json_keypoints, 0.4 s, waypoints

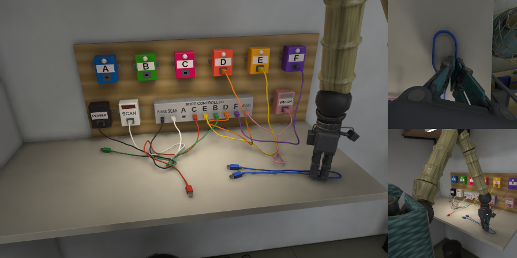R 59 -682 26, -1 1 -100, 31 95 1, 4. Base. Camera 386 39 527, 6 -89 -44, -100 -6 -3
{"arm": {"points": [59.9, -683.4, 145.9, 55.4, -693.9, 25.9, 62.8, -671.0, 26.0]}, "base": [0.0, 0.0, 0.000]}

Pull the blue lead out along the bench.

{"arm": {"points": [52.9, -688.3, 141.7, 49.3, -697.9, 21.7, 55.4, -678.9, 21.7]}, "base": [-0.1, 0.0, 0.000]}
